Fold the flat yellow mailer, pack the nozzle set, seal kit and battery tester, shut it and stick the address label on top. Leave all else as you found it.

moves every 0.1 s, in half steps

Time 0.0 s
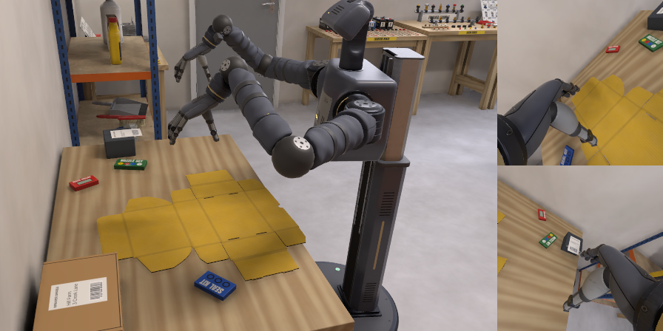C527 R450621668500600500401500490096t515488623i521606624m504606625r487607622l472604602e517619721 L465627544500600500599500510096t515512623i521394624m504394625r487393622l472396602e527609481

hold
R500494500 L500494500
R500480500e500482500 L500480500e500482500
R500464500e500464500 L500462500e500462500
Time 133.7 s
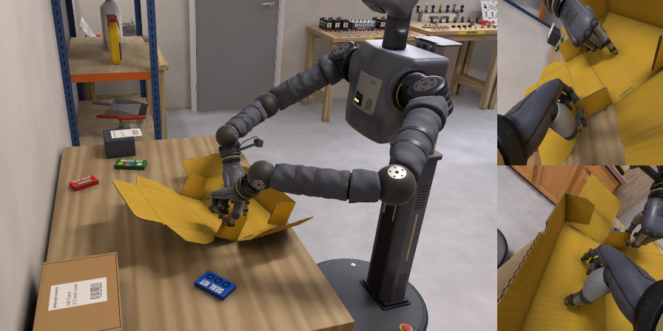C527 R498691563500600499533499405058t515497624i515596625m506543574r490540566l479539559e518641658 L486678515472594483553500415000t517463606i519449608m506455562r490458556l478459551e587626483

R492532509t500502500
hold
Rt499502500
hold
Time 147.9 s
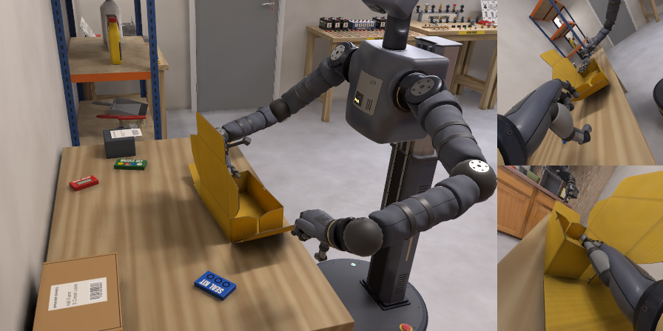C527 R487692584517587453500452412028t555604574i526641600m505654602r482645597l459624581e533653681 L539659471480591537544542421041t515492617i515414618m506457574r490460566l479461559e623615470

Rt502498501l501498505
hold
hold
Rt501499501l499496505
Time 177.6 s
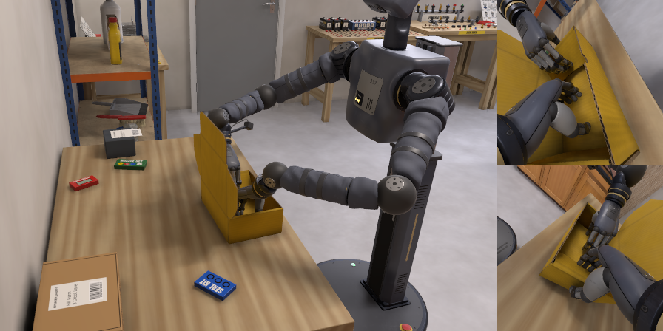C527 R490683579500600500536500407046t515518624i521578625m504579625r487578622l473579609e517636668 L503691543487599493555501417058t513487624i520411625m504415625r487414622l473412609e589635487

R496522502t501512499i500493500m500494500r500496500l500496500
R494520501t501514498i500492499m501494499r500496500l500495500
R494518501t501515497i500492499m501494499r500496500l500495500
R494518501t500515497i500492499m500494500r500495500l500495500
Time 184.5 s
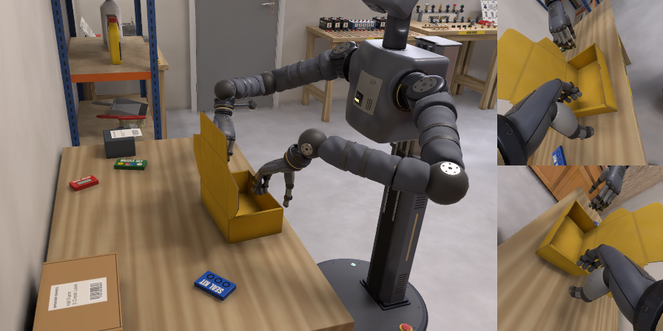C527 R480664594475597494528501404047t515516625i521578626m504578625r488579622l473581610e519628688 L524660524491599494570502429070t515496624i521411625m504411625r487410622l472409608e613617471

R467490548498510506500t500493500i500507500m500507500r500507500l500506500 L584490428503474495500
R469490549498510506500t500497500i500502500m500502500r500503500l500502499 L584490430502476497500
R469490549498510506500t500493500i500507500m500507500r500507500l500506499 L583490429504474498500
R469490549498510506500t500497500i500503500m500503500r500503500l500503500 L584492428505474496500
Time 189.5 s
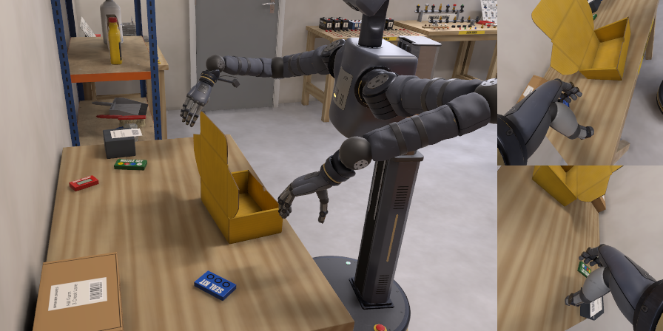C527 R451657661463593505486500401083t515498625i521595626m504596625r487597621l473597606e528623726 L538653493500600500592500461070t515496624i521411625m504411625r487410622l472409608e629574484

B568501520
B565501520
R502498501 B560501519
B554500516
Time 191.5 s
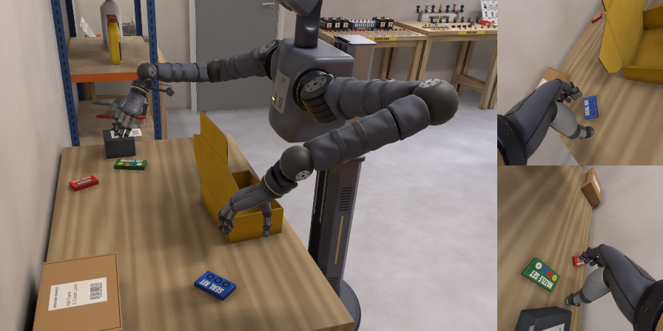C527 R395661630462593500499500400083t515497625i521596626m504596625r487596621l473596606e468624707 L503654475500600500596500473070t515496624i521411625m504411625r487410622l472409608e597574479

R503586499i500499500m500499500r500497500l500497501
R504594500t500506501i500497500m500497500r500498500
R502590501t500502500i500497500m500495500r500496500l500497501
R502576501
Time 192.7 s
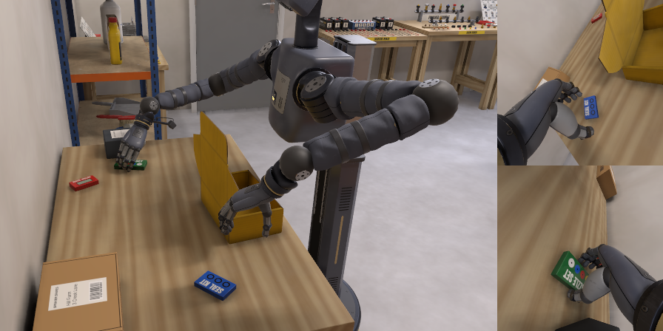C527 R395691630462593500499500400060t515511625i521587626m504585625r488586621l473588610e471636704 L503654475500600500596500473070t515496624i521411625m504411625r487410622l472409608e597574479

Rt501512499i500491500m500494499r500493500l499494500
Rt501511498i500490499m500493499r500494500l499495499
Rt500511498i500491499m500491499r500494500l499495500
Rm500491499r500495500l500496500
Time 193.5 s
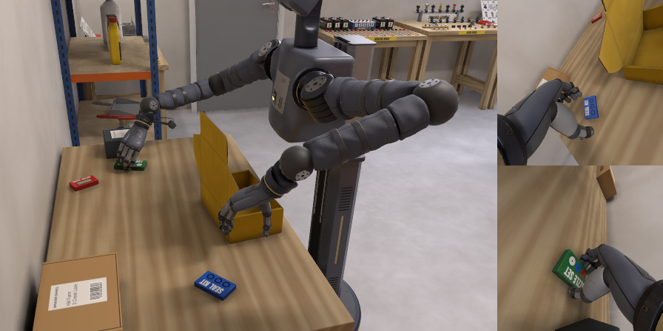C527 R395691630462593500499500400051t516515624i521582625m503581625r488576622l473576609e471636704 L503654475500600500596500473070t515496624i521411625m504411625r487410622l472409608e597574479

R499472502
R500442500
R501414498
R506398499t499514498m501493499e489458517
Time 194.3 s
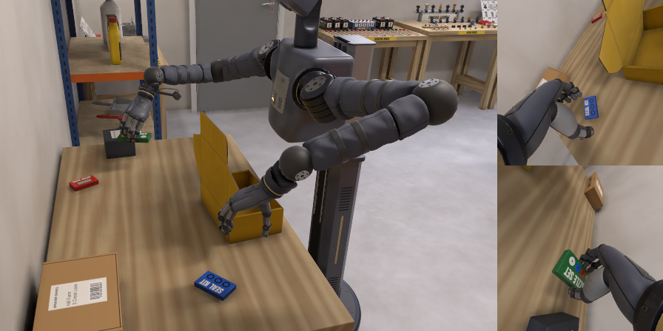C527 R401663629462593499501500400051t516515624i521581626m504581625r488576622l472576609e471624711 L503654475500600500596500473070t515496624i521411625m504411625r487410622l472409608e597574479

R610490484500492500500
R610496484500492500500
R611500483500492500500
R609500482498492499500
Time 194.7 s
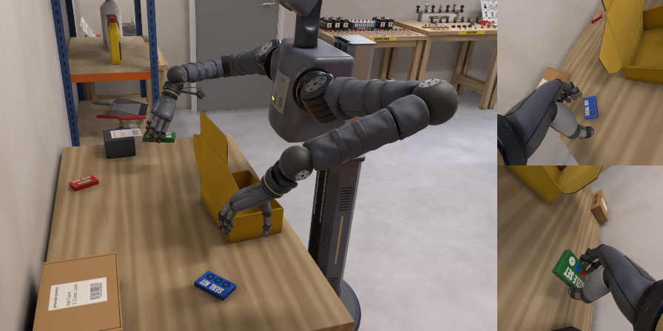C527 R427661626462592498507500400051t516515624i521581626m504581625r488576622l472576609e479620719 L503654475500600500596500473070t515496624i521411625m504411625r487410622l472409608e597574479

R601500483499492497500
R587500482501492498500
R573500478501492498500
R560498472498492499500t498514498
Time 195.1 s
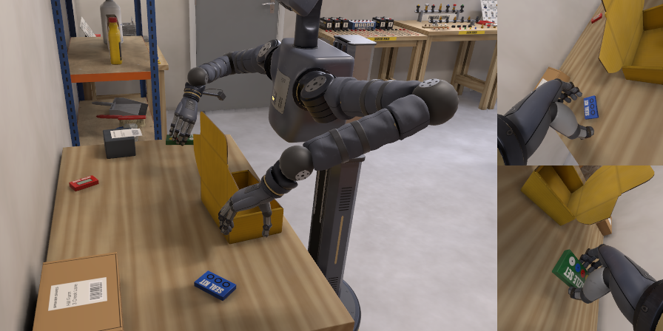C527 R444661622462593496512501401051t516515624i521581626m504581625r488576622l472576609e483618722 L503653475500600500596500473070t515496624i521411625m504411625r487410622l472409608e597574479

R543498454498492499500
R529500436500492500500
R523500427500492500500
R525500428500494500500
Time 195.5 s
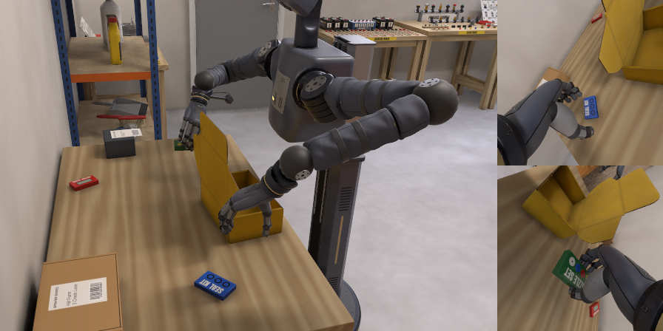C527 R454660610463593493518500402051t515515624i521581626m504581625r488576622l472576609e476628713 L503653475500600500596500473070t515496624i521411625m504411625r487410622l472409608e597574479

R527500432500494500500
R530498434e458538428
R536500435500496500500
R541500436500496500500
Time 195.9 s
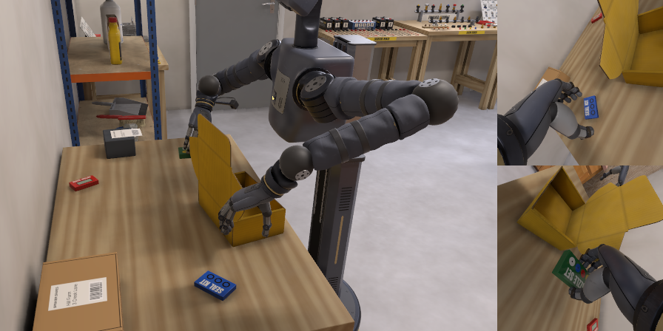C527 R460660595463593492522500402051t515515624i521581626m504581626r488576622l472576609e467637698 L503653475500600500596500473070t515496624i521411625m504411625r487410622l472409608e597574479

R544500438500496500500
R546500439500496500500
R546500446498496499500t500514499
R548498455498496499500
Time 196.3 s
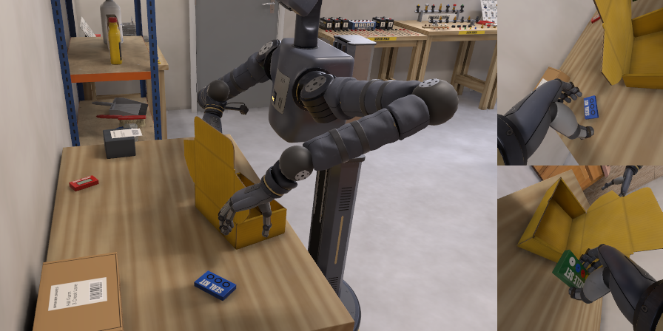C527 R468661584463593491524500403051t515515624i521581626m504581626r488576622l472576609e463644681 L503654475500600500596500473070t515496624i521411625m504411625r487410622l472409608e597574479

R547500459500496500500
R551500457500494500500
R563500450500494500500
R573500442500494500500
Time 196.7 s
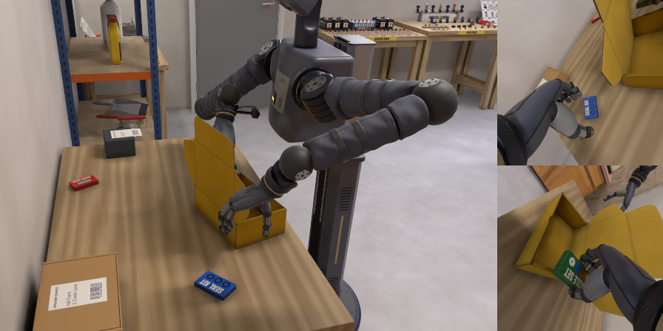C527 R481661573464593490528500404051t515514625i521581626m504581626r488576622l472576609e462649666 L503654475500600500596500473070t515496624i521411625m504411625r487410622l472409608e597574479

R571500434500492500500
R561500427500492500500
R552500419500492500500
R546506413498492499500t501514498m500493499
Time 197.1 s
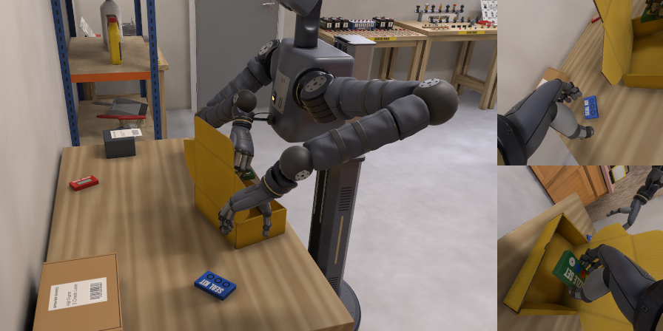C527 R494661557465593488533501406051t515514625i521581626m504581626r488576622l472576609e465653644 L503654475500600500596500473070t515496624i521411625m504411625r487410622l472409608e597574479

R535530418498492499500
R526558433
R514586464
R505600489
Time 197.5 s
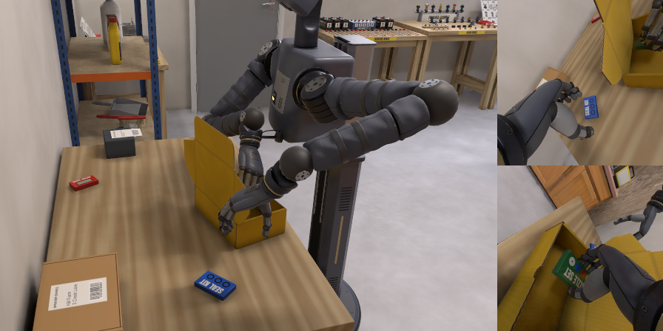C527 R501672543465593487536501407051t515515625i521581626m504581626r488576622l472576609e470656635 L503654475500600500596500473070t515496624i521411625m504411625r487410622l472409608e597574479

R501594503
R500574504
R499552502
R499536502500498500500
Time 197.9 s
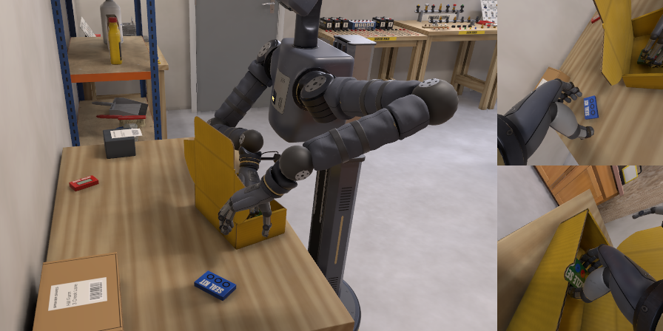C527 R501688543465593486536500407051t515514625i521581626m504581626r488576622l472576609e474661642 L503654475500600500596500473070t515496624i521411625m504411625r487410622l472409608e597574479

R499520502
hold
hold
hold
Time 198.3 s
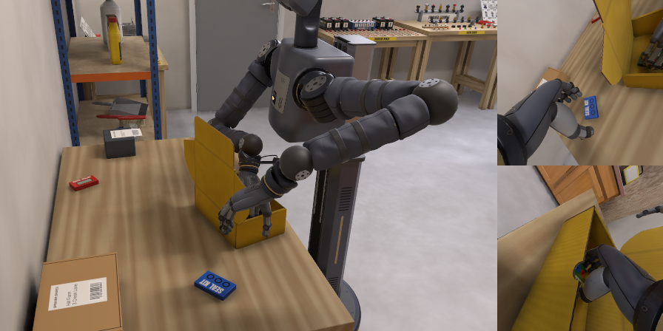C527 R500691543465593486537500407051t515514625i521581626m504581626r488576622l472576609e474661643 L503653475500600500596500473070t515496624i521411625m504411625r487410622l472409608e597574479

R500502500t500511499i500496500m500495499 L494502498500518500500i500499500m500499500l500499500
R500500500t500504500i500499500m500498500r500499500 L488504497500536500500t500501500r500499500
R500494500t500499500i500501500m500501500r500501500l500501500 L483506496500550500500
R500484500t500498500i500502500m500502500r500503500l500503500 L483508494500558500500t500501500i500499500m500499500r500498500l500498499
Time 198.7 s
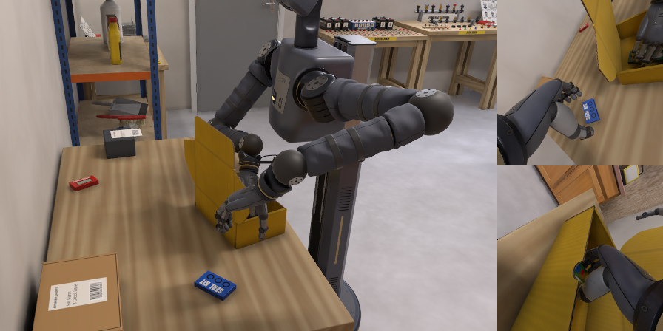C527 R501690544465593486537500407053t516513625i521582626m504581626r487576622l472576609e474661643 L501654475500600500588500452071t515497624i521410625m504410625r487409622l473409609e593580475

R500464500t500497500i500503500m500504500r500504500l500504500 L480508494500562500500t500501500i500499500
R500444500t500499500i500501500m500501500r500502500l500501500 L480508494500562500500t500501500i500498500m500498500
R500426500t500494500i500505500m500505500r500508500l500507500 L479508496500562500500t500501500i500499500
R498416499i500503500m500503500r500508500l500510500 L480508494500564500500t500502500i500499500r500499500l499496499
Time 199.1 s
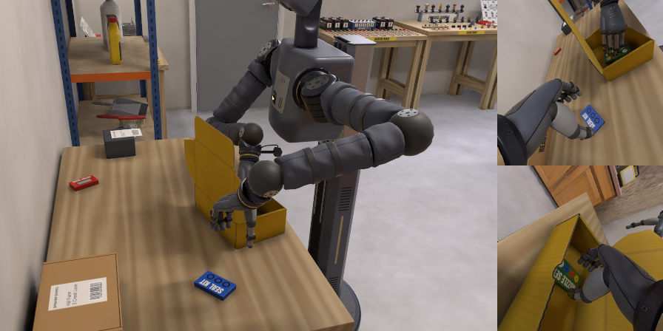C527 R501679543465593486537500407058t515511625i521584626m504584626r487580622l472580609e472658639 L497656473500600500558500418074t515497625i521408626m504408625r487408622l473410609e582589468

R500414500 L480508494500564500500t500501500
R498418506500502500500t500499500r500503500e469462466 L480508494500562500500t500501500i500499500m500499500r500499500
R485444538499508497500e467472507 L480508494498562499500t500501500
R471470572499514494500e476492556 L480510494498562499500i500498500m500499500r500499500l500499499
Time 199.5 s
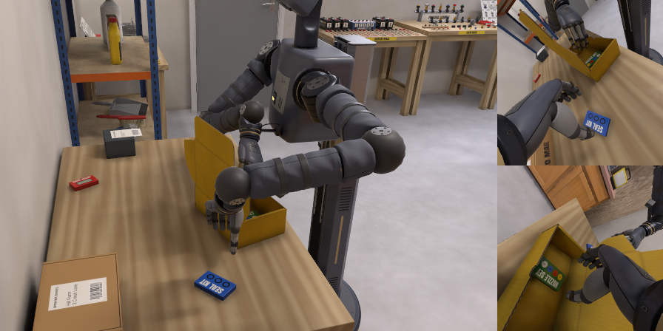C527 R499663546466593487535499406065t515507625i521587626m504587626r487587622l472590609e466652635 L492658472499600500515500401076t515499625i521408626m504407625r487407622l472406607e567597464

R459486590501520491500 L479510496498564499500t500501500i500499500m500499500
R454488591501522491500 L478512498498564499500t500501500i500499500m500499500r500498500l500498499
R448488581499522490500 L481518497500560500500
R441486571499520490500 L483522494500556500500t500501500i500499500m500499500l500499500
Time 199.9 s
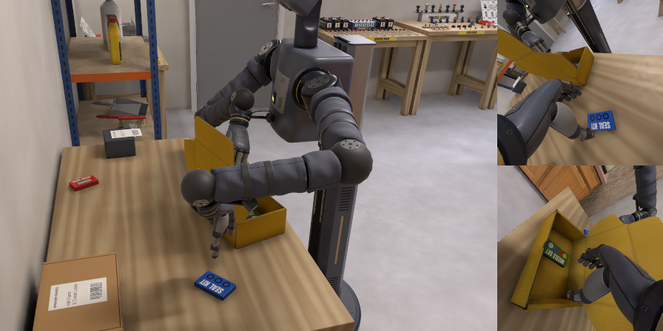C527 R490660565470595491520497402065t515507625i521587626m504587626r487587622l472589609e464653653 L488661471499600500469500405078t515500624i521407626m504407625r487406622l472404606e552604463

R428486565501520491500 L485530493498548499500
R420486563501520491500 L488536497498538499500l500501501
R429488556500516493500 L493536500500522500500l500501500
R444492550500514496500 L500530500
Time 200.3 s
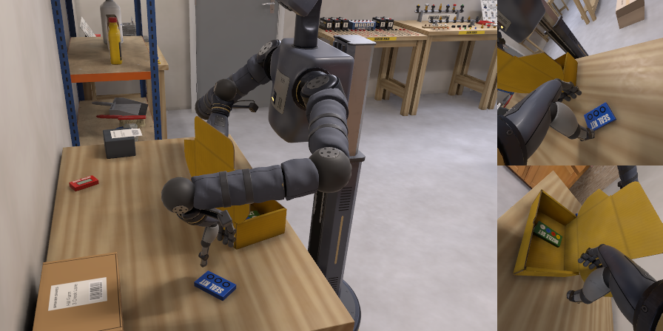C527 R475658578476597494507496400065t515507625i521587626m504587626r487587622l472589609e463648672 L485668470500600500443500417080t515501624i521406626m504406625r487405622l472405607e543608464

R454494546500512496500 L503528499l500499500
R454492546500510496500 L503526499
R454492554500510496500 L500516500
R457494560500510496500
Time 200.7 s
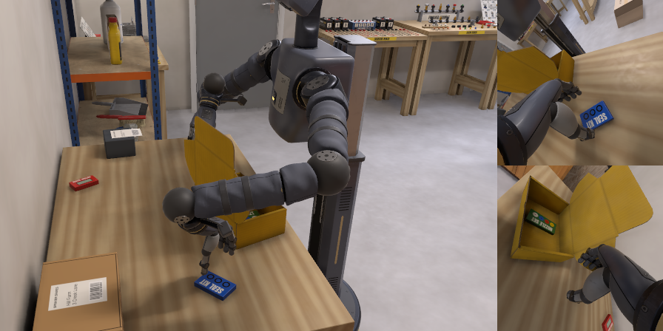C527 R466656587478597496500496400065t515507625i521587626m504587626r487587622l472589609e464644686 L486673470500600500443500418080t515501624i521406626m504406625r487405622l473405607e543610464

R459494564500510496500l500501500 L499500502
R459494564499512497500l500499500
R465494566499512497500l500499500
R473494566500512496500l500501500
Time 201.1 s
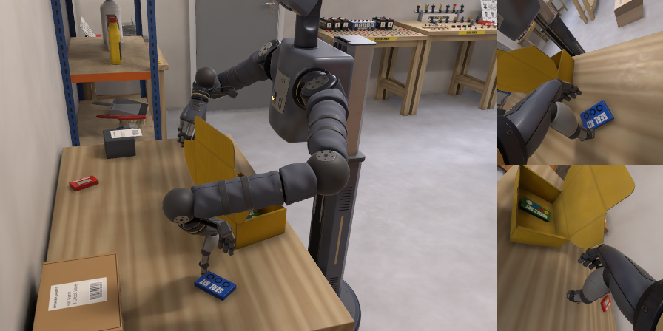C527 R457655602481598497490495401065t515507625i521587626m504587626r487587622l473587610e470637702 L485673470500600500443500417080t515501624i521406626m504406625r487405622l472404607e543610464

R475494565500512493500l499504499
R477496566500512493500
R477496570500516493500l499502499
R475498572500520493500
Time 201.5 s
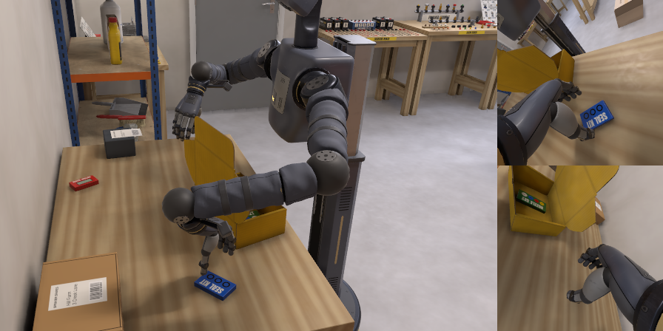C527 R452654617486599499480496402065t515507625i521587626m504587626r487587622l472590609e479627716 L485673470500600500444500417080t515501624i521406626m504406625r487405622l472404607e543610464

R463498562501522491500l500499500
R447498547499520490500
R429500538499520490500
R417502533499522490500
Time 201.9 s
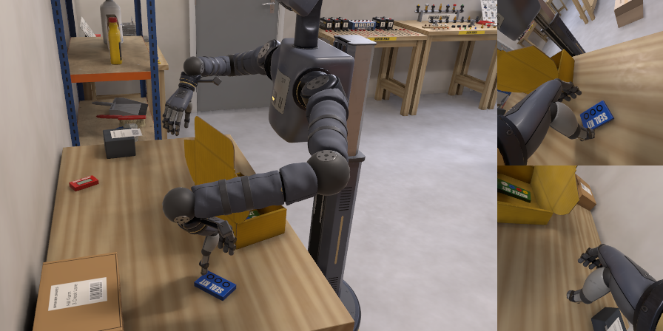C527 R443653627492600500467497406065t515507625i521587626m504587626r487587622l472589609e484620722 L486673470499600500444500417080t515501624i521406626m504406625r487405622l472404607e543610464

R406500533500522493500
R401500532500520493500
R415500526500516493500
R435500520500512496500
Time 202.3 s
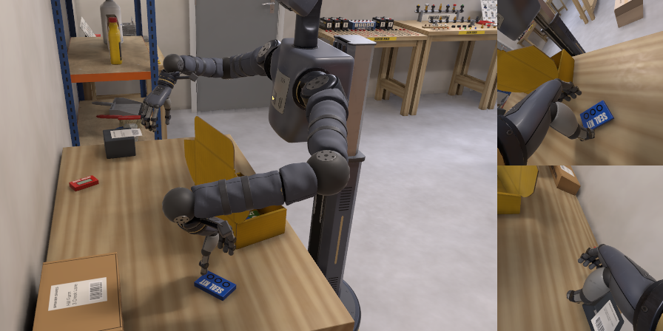C527 R422654634499600500452499412065t515507625i521587626m504587626r487587622l472589609e479623718 L485673470500600500444500417080t515501624i521406626m504406625r487405622l472404607e543610464

R465498511501506498500
R488498504
hold
hold
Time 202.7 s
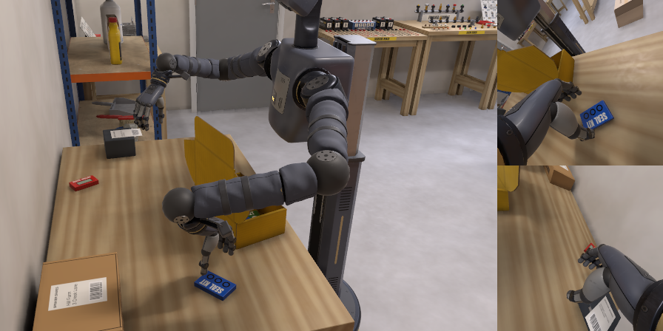C527 R417653636500600500450500414065t515507625i521587626m504587626r487587622l472589609e477624716 L485673470500600500444500417080t515501624i521406626m504406625r487405622l472404607e543610464

L499520502r500501500l500501501
L501540503t500495500i500502500m500502500r500504500l500503501e492506502
L503552502t500497500m500503500r500503500l500501500
L502554501i500501500m500501500r500505500l500503501
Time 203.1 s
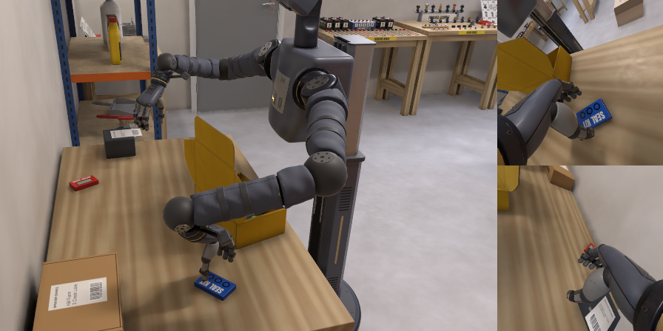C527 R417653636500600500450500414065t515507625i521587626m504587626r487587622l472589609e477624716 L485680470500600500444500417075t515498624i521407626m504407625r487408622l473409608e542611464

L502554501t500493500i500504500m500503500
L502546501t500496500i500504500m500505500r500504500l499502501
L500536500t500496500i500504500
L500528500i499500500m500501500
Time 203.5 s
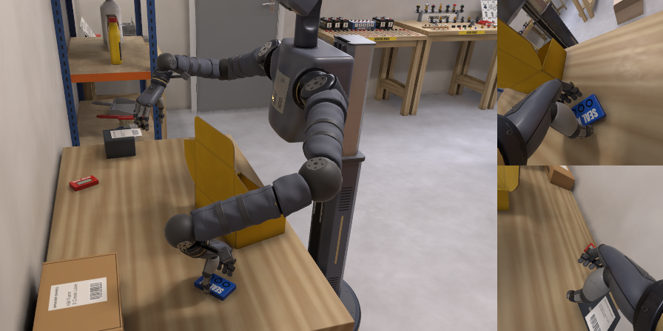C527 R417653636500600500450500414065t515507625i521587626m504587626r487587622l472589609e477624716 L486689470500600500444500417067t515493625i521411626m504411625r487412622l473412610e540615466

Lt500494500i500503500m500501500
L502504501t500499500m500501500
L500500500t500497500i500502500m500502500
Lt500498500i500502500m500503500r500503500l500501500
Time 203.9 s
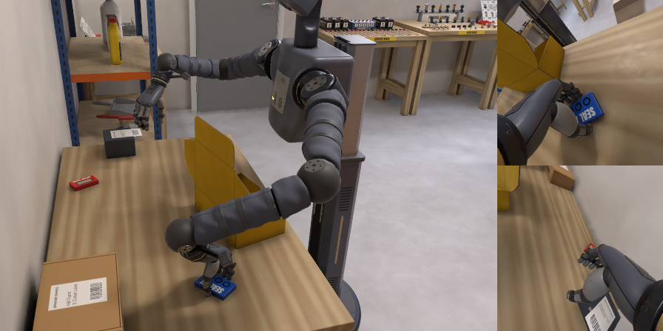C527 R417653636500600500450500414065t515507625i521587626m504587626r487587622l472589609e477624716 L486692471500600500444500417062t515490625i521414626m504413625r487413622l472412609e539616466

Lt500489500i500510500m500511500r500511500l500509500
Li500511500m500512500r500512500l500510500
Li500511500m500511500r500511500l500510499
Lt500496500i500499500m500498500r501500500l500501499
